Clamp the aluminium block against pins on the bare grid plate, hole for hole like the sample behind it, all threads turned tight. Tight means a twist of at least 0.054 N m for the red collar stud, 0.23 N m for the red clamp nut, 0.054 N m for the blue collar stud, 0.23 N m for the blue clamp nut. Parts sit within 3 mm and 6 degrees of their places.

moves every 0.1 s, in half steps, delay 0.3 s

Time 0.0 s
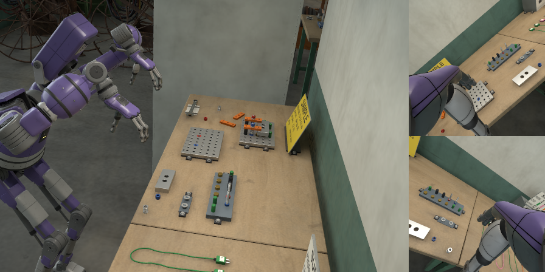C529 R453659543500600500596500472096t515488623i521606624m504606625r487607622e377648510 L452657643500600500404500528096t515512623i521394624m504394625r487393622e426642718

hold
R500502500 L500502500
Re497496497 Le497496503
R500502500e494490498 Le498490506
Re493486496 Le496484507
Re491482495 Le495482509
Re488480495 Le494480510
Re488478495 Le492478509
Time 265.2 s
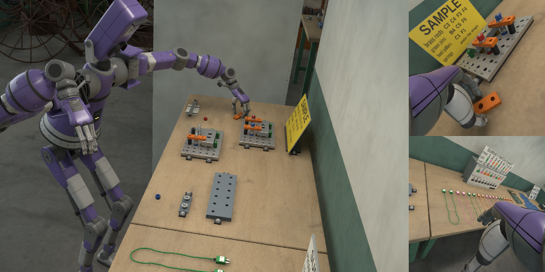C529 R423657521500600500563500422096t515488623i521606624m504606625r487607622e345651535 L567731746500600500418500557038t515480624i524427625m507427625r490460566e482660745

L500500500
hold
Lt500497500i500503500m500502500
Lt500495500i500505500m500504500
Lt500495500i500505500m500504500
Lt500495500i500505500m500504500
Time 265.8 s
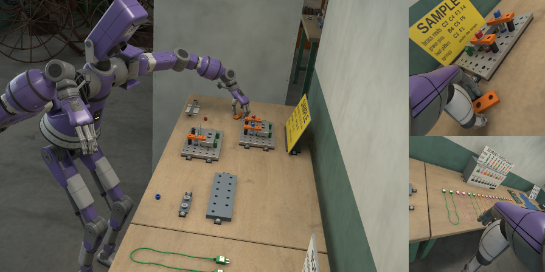C529 R423657521500600500563500422096t515488623i521606624m504606625r487607622e345651535 L567733746500600500418500557038t515479624i524427625m507427625r490460566e482660744

Lt500495500i500505500m500504500
Lt500495500i500505500m500504500
Lt500500499i500501500m500504500
Lt500501499m500505500
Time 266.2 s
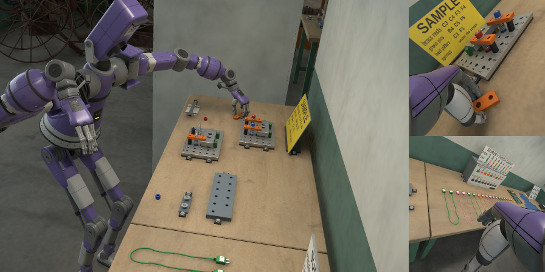C529 R423657521500600500563500422096t515488623i521606624m504606625r487607622e345651535 L567733746500600500418500557027t515474625i524433625m507431625r490460566e482660744

Lt501494499i499504499m500501500
Lt501484497i499508498m499503498r500500498
Lt502477494i498511497m499506497r500500497
Lt502477492i498512496m499509496r500500497
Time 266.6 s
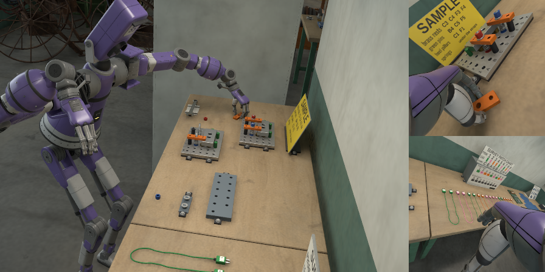C529 R423657521500600500563500422096t515488623i521606624m504606625r487607622e345651535 L567733746500600500418500557024t515475624i524435626m507436625r490460566e482660744

L499496499t503478493m500510496r500500497
L497480495r500500497
L491464486500504500500r500500497
L472462462500518500500r500500497
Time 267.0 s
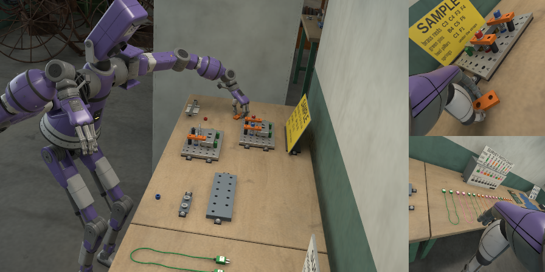C529 R423657521500600500563500422096t515488623i521606624m504606625r487607622e345651535 L567733746500600500418500557021t514471624i524436626m506435625r490459563e482660744

L452466439500528500500
L443468425500534500500r500499497
L440470423499536501500
L440472420499536501500
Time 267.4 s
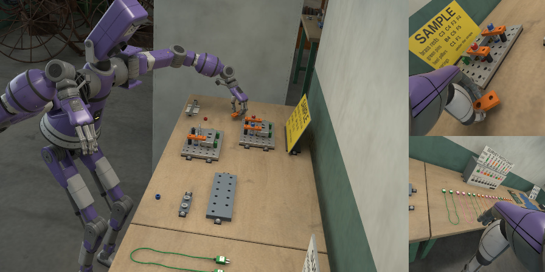C529 R423657521500600500563500422096t515488623i521606624m504606625r487607622e345651535 L563726740500600500423500564021t515471624i524436625m507435625r490459559e478657749

L440474420499536501500r500499499
L442474421499534501500
L442474424499534501500
L442472421499536501500
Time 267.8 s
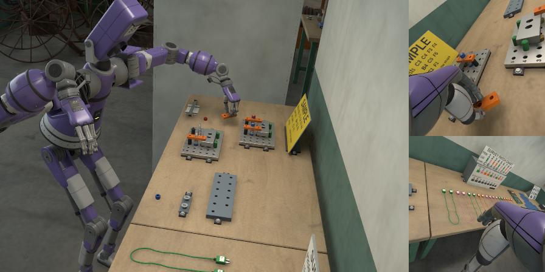C529 R423657521500600500563500422096t515488623i521606624m504606625r487607622e345651535 L548719721500600500445500584016t515468624i523438625m507435625r490458556e467656756

L440472423499536501500
L440474423499534501500
L442476421499534501500
L443474423499536501500
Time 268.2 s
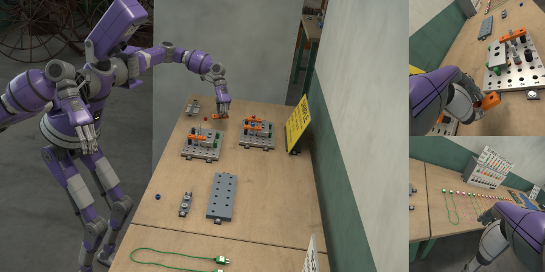C529 R423657521500600500563500422096t515488623i521606624m504606625r487607622e345651535 L537714706500600500466500594016t515468624i523438625m507435625r490458556e465656758

L443474423499536501500
L443476425500534500500
L446480431500530500500
L462500450499522501500
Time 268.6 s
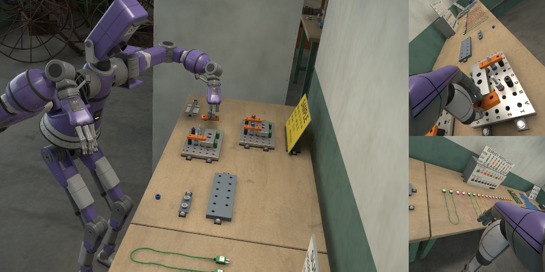C529 R423657521500600500563500422096t515488623i521606624m504606625r487607622e345651535 L524709689500600500492500600016t515468624i523438625m507435625r490458556e466655757

L481520473499512501500
L492518491
L499506499
hold
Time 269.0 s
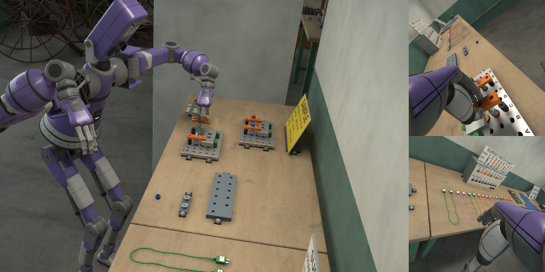C529 R423657520500600500563500422096t515488623i521606624m504606625r487607622e345651535 L514707676500600500512500599016t515467624i523438625m507435625r490458556e471655754

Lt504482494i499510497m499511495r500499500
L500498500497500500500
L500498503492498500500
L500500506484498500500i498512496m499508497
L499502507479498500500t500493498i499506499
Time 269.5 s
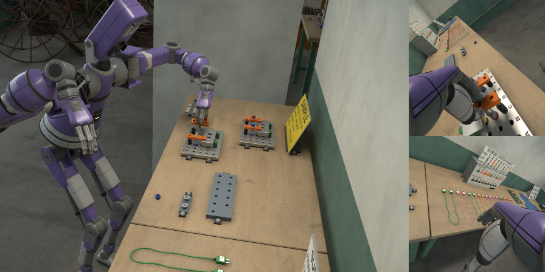C529 R423657521500600500563500422096t515488623i521606624m504606625r487607622e345651535 L513709676500600500513500599016t515468624i524438625m507435625r490457556e471655754

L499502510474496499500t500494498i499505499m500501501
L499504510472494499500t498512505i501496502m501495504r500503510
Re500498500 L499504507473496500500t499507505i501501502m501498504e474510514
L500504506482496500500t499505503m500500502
